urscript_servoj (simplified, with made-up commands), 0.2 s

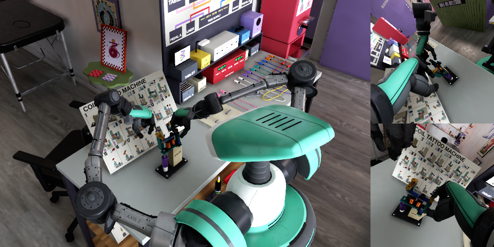R joints -36 118 47 133 66 -52 83, 463 -146 1067, 11 21 -97, 99 -1 11, 15, tips 15 27 124, 15 69 126, 6 45 67, -10 42 58, -22 42 54. L joints 99 27 -71 77 119 -85 -48, 485 1 1146, 0 -4 -100, 23 97 -4, 9, tips 15 -30 124, 15 -64 126, 7 -44 74, -10 -40 66, -21 -39 59. Torso joints 276. Base. Camera -223 566 1950, 51 -56 -65, -74 -67 0
right: servoj([-0.6228, 2.0650, 0.8225, 2.3133, 1.1537, -0.9044, 1.4514])
right: rq_move(214)
right: set_thumb([0.015, 0.027, 0.124])
right: set_index([0.015, 0.069, 0.126])
right: set_middle([0.006, 0.045, 0.067])
right: set_ring([-0.010, 0.042, 0.058])
right: set_little([-0.022, 0.042, 0.054])
left: servoj([1.7257, 0.4648, -1.2458, 1.3518, 2.0719, -1.4768, -0.8414])
left: rq_move(231)
left: set_thumb([0.015, -0.030, 0.124])
left: set_index([0.015, -0.064, 0.126])
left: set_middle([0.007, -0.044, 0.074])
left: set_ring([-0.010, -0.040, 0.066])
left: set_little([-0.021, -0.039, 0.059])
set_torso([0.276])
set_base([0.000, 0.000, 0.0000])

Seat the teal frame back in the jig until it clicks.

right: servoj([-0.6215, 2.0647, 0.8231, 2.3126, 1.1557, -0.9048, 1.4499])
right: rq_move(215)
right: set_thumb([0.015, 0.026, 0.124])
right: set_index([0.015, 0.069, 0.125])
right: set_middle([0.007, 0.044, 0.073])
right: set_ring([-0.010, 0.041, 0.065])
right: set_little([-0.021, 0.040, 0.058])
left: servoj([1.7256, 0.4654, -1.2458, 1.3531, 2.0719, -1.4765, -0.8409])
set_base([0.000, 0.000, 0.0001])
